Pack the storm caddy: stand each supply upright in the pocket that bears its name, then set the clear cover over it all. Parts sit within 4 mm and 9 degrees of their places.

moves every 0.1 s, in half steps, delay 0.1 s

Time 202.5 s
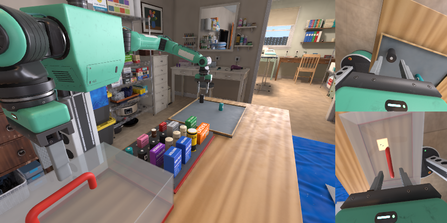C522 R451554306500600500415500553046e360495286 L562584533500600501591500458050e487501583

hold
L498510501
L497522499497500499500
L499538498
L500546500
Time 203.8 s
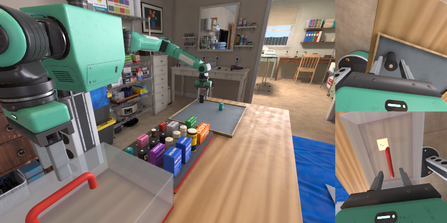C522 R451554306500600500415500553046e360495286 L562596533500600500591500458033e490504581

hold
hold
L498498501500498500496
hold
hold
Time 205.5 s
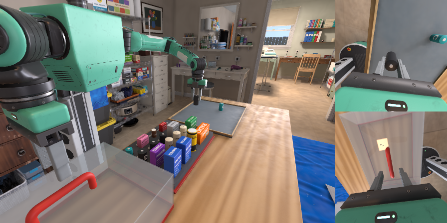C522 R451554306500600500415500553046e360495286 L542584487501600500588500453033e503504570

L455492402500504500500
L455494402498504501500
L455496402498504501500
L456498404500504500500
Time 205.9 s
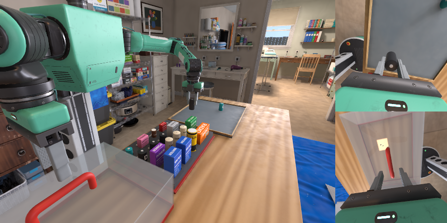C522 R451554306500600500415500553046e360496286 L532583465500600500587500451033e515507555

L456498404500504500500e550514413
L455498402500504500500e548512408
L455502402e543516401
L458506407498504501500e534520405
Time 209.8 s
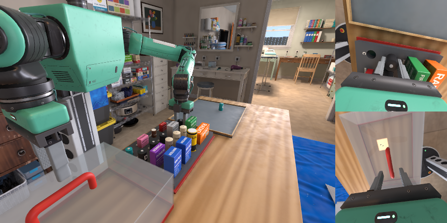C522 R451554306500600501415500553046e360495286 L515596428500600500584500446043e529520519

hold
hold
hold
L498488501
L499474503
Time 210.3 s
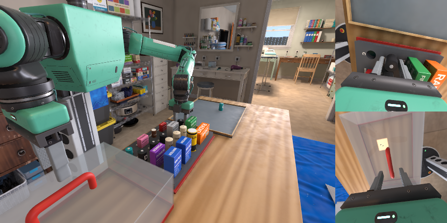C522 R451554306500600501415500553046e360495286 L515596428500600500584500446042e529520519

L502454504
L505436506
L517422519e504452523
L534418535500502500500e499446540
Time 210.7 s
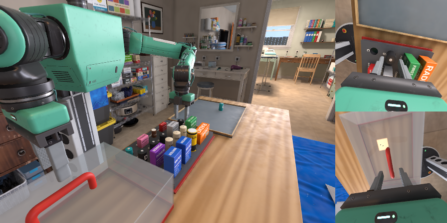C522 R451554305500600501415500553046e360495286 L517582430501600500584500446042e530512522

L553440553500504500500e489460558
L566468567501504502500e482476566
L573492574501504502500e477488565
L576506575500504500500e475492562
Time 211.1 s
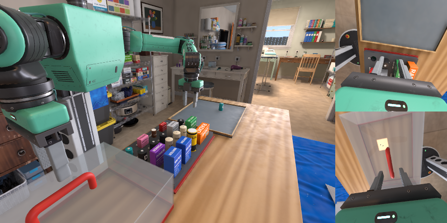C522 R451554306500600501415500553046e360495286 L531574443500600500583500444042e526505536

L574510576500504500500
L574510576
L576512575499504498500
L575512573
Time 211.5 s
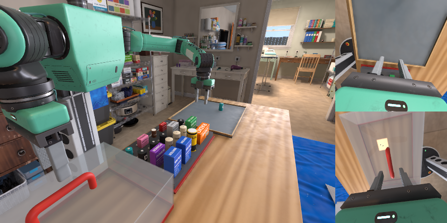C522 R451554306500600501415500553046e360495286 L548576459500600500581500441042e520505548

L573512574502504499500
L573512574502504499500e488494521
L573512574500504500500
L575512573
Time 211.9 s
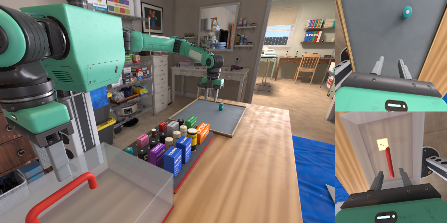C522 R451554306500600500415500553046e360495286 L566579475499600500579500439042e517504554

L573518572501502497500
L572520571501504497500
L561520560
L548520548500502500500e505504491
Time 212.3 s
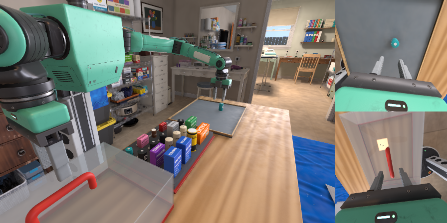C522 R451554306500600500415500553046e360495286 L581584490500600500578500437042e516507554

L530518532
L514514516
L503508507
hold
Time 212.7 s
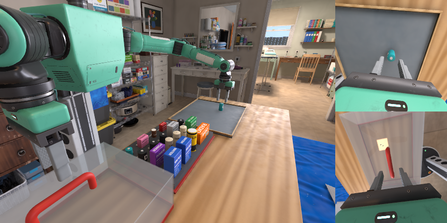C522 R451554306500600500415500553046e360495286 L586587494499600500577500437042e517507553

L498498501
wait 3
L497498499
hold
hold
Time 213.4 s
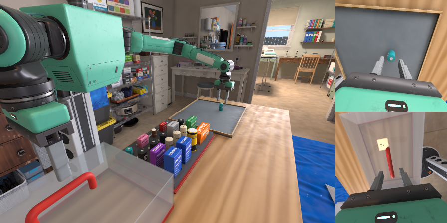C522 R451554306500600500415500553046e360495286 L586587494500600500577500437042e517507553

hold
L498504501500502500500
L497514499
L497528499
L498536501
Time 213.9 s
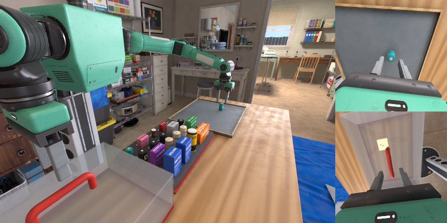C522 R451554306500600500415500553046e360495286 L586590494500600500577500436042e517509553

L498530501501500497500
L498518501
L498508501500500500500
hold
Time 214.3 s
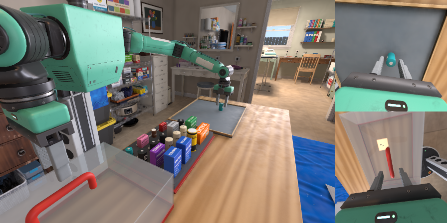C522 R451554306500600500415500553046e360495286 L586596494500600501577500436042e517511552

hold
L498498501500500500479
hold
hold
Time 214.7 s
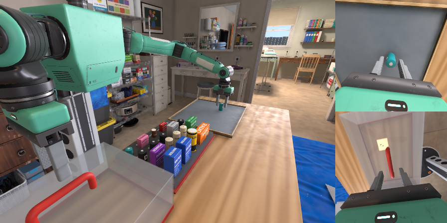C522 R451554306500600500415500553046e360495286 L586596494500600501577500436027e517511552

hold
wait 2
L498486501
L495476498
L478466486
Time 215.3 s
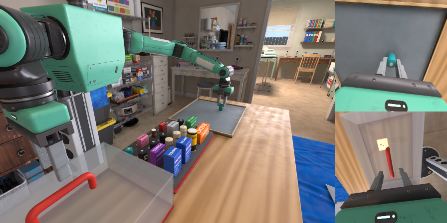C522 R451554306500600500415500553046e360495286 L586594494500600501577500436025e517510552

L456464472500498500500
L434466457e493480514
L418474445500496500500
L410482438
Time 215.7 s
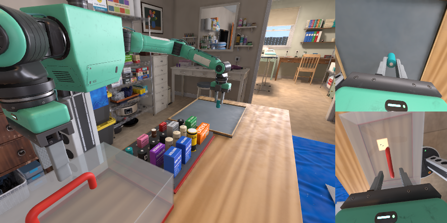C522 R451554306500600500415500553046e360495286 L575587486501600501578500437025e515507556

L408486439498496501500
L408488439498496501500
L409490440498496501500e508502488
L408492439501496502500e516498477
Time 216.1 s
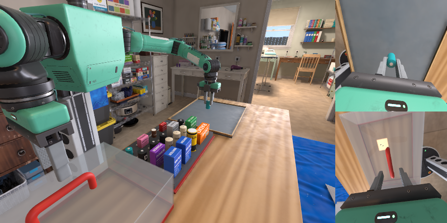C522 R451554306500600500415500553046e360495286 L555584473501600500580499440025e515507555

L410494438501496502500
L409494436498496501500
L408496439498496501500
L408498439
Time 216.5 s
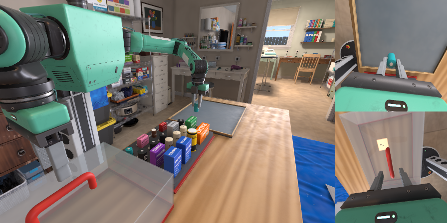C522 R451554306500600500415500553046e360495286 L534583459500600500582500442025e520509548

L410500438500496500500
L410502438e528518437
L413506441498496501500e527516433
L424512449e520524438
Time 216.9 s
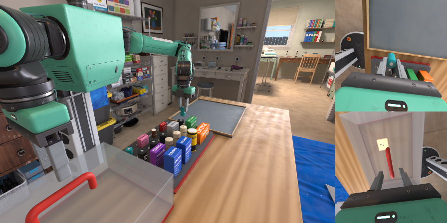C522 R451554306500600500415500553046e360495286 L514584445501600500583500444025e526513535

L439516462500498500500e514528445
L461518476e509522461
L480516489
L493508499498500501500
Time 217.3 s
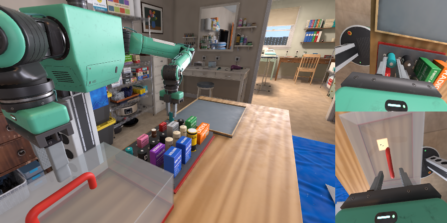C522 R451554305500600501415500553046e360495286 L503588437501600500584500446025e528518526

hold
L499498503
hold
hold
hold
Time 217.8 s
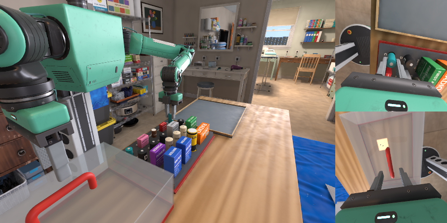C522 R451554306500600501415500553046e360495286 L502589437500600500584500446025e527518526

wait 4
L500500504
hold
hold
hold
L498500501
L498504501
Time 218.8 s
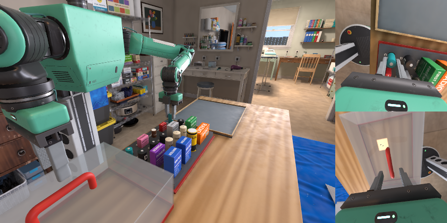C522 R451554306500600501415500553046e360495286 L503589437500600500584500446025e527518527

L499508503
L499508503
L499508503
L499510503
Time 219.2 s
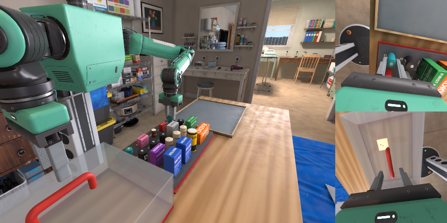C522 R451554306500600501415500553046e360495286 L503591437500600500584500446025e527519526

L499510503
L499510503
L499510503
L499510503
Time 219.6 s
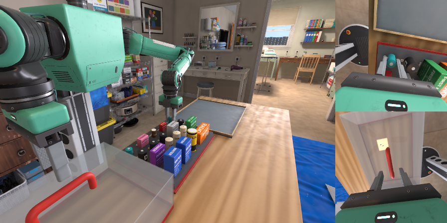C522 R451554305500600501415500553046e360495286 L503594437500600500584500446025e527521526

L499510503
L499510503
L499508503
hold
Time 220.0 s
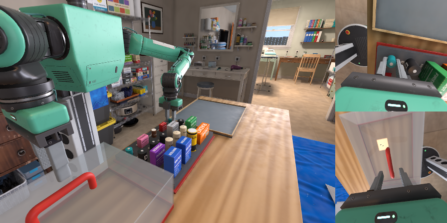C522 R451554305500600501415500553046e360495286 L503596437500600500584500446025e526522526

hold
L499502503500498500510
L499502503500498500509
L499500503500500500500
hold
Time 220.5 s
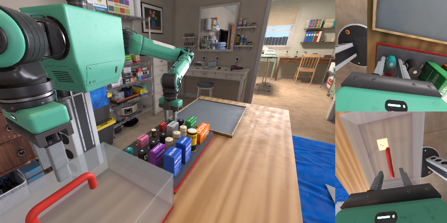C522 R451554306500600501415500553046e360495286 L503596437500600500584500446034e526522526

hold
hold
R498508501 L498488501
R498524501 L502476504
R498544501500502500500 L511460515
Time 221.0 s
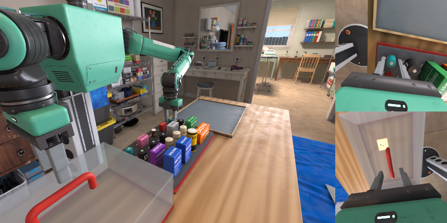C522 R451557305500600500415500553046e360495286 L503594437500600500584500446034e527521527

R499560503 L522446529
R497562503 L538438549
R497552503500500500500 L551436563
R499536503 L557440573e472446579
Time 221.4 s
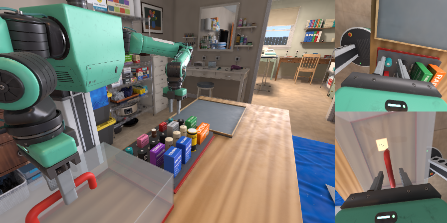C522 R451570305500600501416499554046e362495285 L511581447500600500584500446034e524512539

R499522503500500500463 L559444576
R498508501 L561446576
L562450577
L562452577
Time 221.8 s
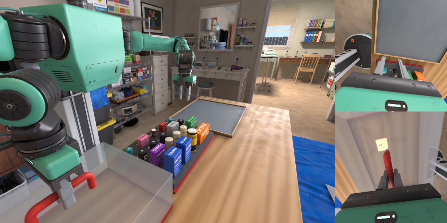C522 R451573305500600501416499554016e363495285 L525569463500600500584500446034e515503556

R499498503 L561456576
L553466568
L545478556
L530494537
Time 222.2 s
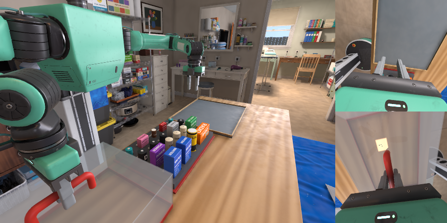C522 R451573305500600501416499554016e363495284 L537562478500600500584500446034e507499567

L516504521e495494504
L505504511
hold
L498500501
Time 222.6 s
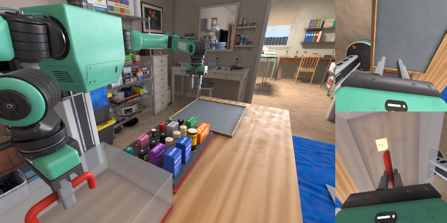C522 R451573305500600501416499554016e363496284 L540562480500600500584500446034e506498568

hold
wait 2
R498488501
R498474501
R499450503
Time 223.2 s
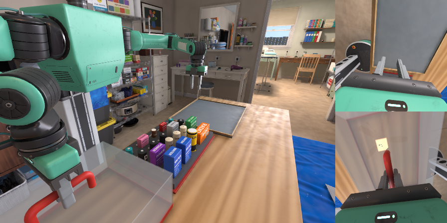C522 R451571305499600501416499554016e363495285 L540563480500600500584500446034e506498568

R500424504
R502406510
R508398518
R519402537
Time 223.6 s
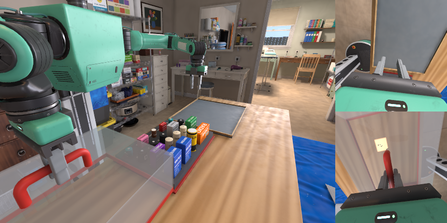C522 R452552307499600501416499554016e362495285 L540562480500600500584500446034e506498568

R530416557
R540440574
R547460588
R549476594e614496481 Le503500501
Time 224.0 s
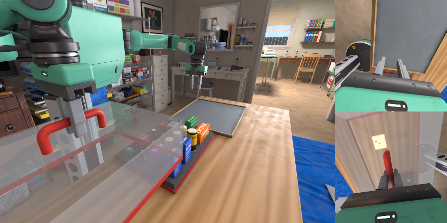C522 R461539322499600501416499554016e379496280 L540563480500600500584500446034e506498568

R550484596499498498500e621494486
R550488596e627494495
R549490594e630494505
R549488594e632492514
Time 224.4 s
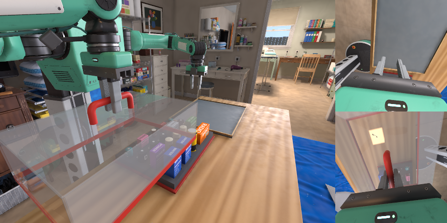C522 R472537343500600500416500554016e406494279 L540563480500600500584500446034e506498568

R550488596e632488523
R550488596
R550488596
R549490594
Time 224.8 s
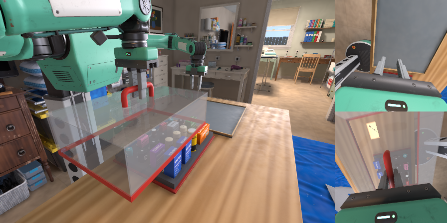C522 R484536364500600500416500554016e435492287 L540563480500600500584500446034e506498568

R551492593
R550496591e603492563
R547500588e594494567
R540504578e575496558
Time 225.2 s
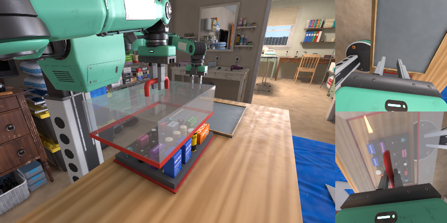C522 R496536385500600500416500554016e459491301 L540563481500600500584500446034e506498568

R533508562
R521512537
R510510517
R500506504
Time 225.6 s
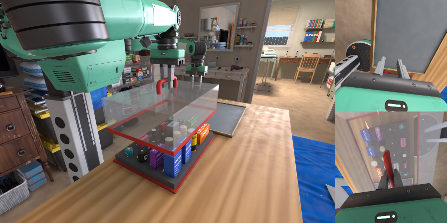C522 R502539395500600500416500554016e468492309 L540563481500600500584500446034e505499568

hold
hold
hold
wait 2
R497494497
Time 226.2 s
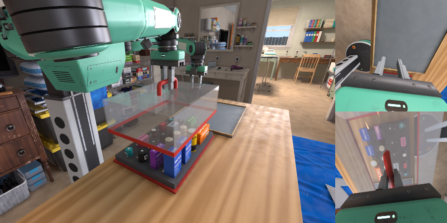C522 R502540395500600500416500554016e468492309 L540563481500600500584500446034e505499568

R496494495
hold
hold
hold
R498502501
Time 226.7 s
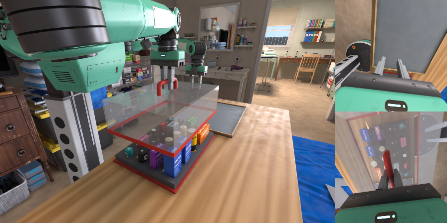C522 R501540394500600500416500554016e468492308 L540563481500600500584500446034e505499568

R501512502
R502528504503500501500
R502544504
R500556500
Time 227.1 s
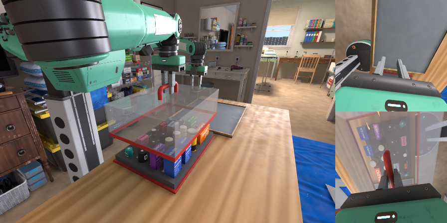C522 R502547395500600501416499554016e468496309 L540563481500600500584500446034e505499568

R497564499
R496560500
R497546499
R497530499
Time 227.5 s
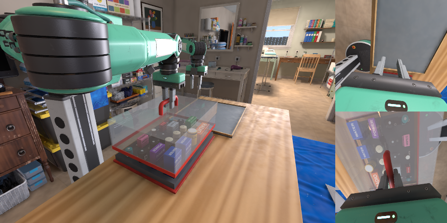C522 R502561395500600501416499554016e468504309 L540563481500600500584500446034e505499568

R497516499
R496504500
hold
hold
